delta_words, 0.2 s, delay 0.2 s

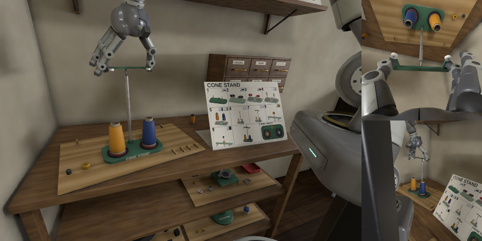R -173 57 600, -21 93 29, -82 0 -57, 124, tips 0 -76 176, 30 100 175, 0 71 179, -30 100 175. Base. Camera 1170, 2 38 93, 100 -5 0

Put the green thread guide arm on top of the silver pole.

R left 1 down 9 close 15t500522502i500500500m500466500
